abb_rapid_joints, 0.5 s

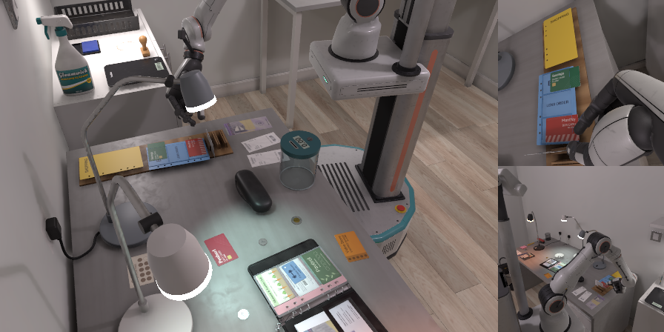R joints 5 42 104 53 51 -38, 620 168 75, -33 80 -51, 81 -3 -58, 2, tips 21 49 176, 22 84 178, 9 62 105, -14 57 94, -30 56 85. Torso joints 506. Base. Camera 618 1254 809, -11 -74 -66, -99 16 -1
MoveAbsJ [4.9,42.0,104.0,52.7,51.0,-38.1], vmax, fine, tool0;
g_MoveTo 2.3;
Set_thumb [21.0,49.4,176.1];
Set_index [22.2,83.9,178.1];
Set_middle [9.1,62.1,105.3];
Set_ring [-13.8,57.1,93.9];
Set_little [-30.1,55.5,84.5];
Set_torso [506.3];
Set_base [0.0,0.0,0.0];

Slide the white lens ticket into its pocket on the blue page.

MoveAbsJ [9.9,43.7,117.3,87.0,62.7,-95.6], vmax, fine, tool0;
g_MoveTo 2.1;
Set_thumb [21.0,49.6,176.1];
Set_index [21.6,84.2,178.1];
Set_middle [9.0,62.3,105.3];
Set_ring [-14.6,57.0,94.0];
Set_little [-29.7,55.4,84.4];
Set_base [-0.1,-0.1,0.0];
